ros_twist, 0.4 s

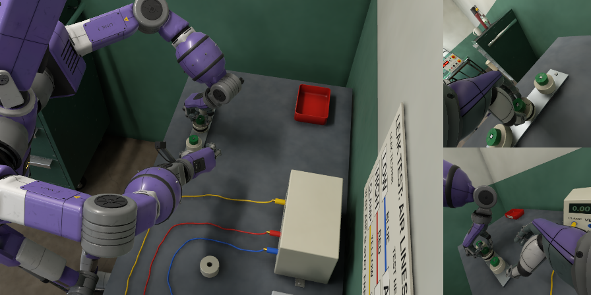R 468 124 935, -24 73 -64, 95 32 0, 57, tips 15 11 124, 24 83 126, 6 83 125, -10 40 67. L 456 322 858, 0 -1 -100, 88 -47 0, 36, tips 15 -21 124, 23 -72 126, 6 -72 126, -10 -41 66. Base. Camera 590 -684 1937, -4 64 -77, 100 7 0

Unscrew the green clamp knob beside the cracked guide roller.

right_twist: {linear: {x: 0.000, y: 0.000, z: 0.000}, angular: {x: 0.00, y: 0.00, z: 0.00}}
right_gripper: {position: 0.058}
right_thumb: {thumb_x: 0.000, thumb_y: 0.000, thumb_z: 0.000}
right_index: {index_x: 0.000, index_y: 0.000, index_z: 0.000}
right_middle: {middle_x: 0.000, middle_y: 0.000, middle_z: 0.000}
right_ring: {ring_x: 0.000, ring_y: 0.000, ring_z: 0.000}
left_twist: {linear: {x: 0.000, y: 0.002, z: 0.000}, angular: {x: -0.01, y: -0.02, z: -2.09}}
left_gripper: {position: 0.035}
left_thumb: {thumb_x: 0.000, thumb_y: 0.000, thumb_z: 0.000}
left_index: {index_x: 0.000, index_y: 0.000, index_z: 0.000}
left_middle: {middle_x: 0.000, middle_y: 0.000, middle_z: 0.000}
left_ring: {ring_x: 0.000, ring_y: 0.000, ring_z: 0.000}
cmd_vel: {linear: {x: 0.000, y: 0.000}, angular: {z: 0.000}}
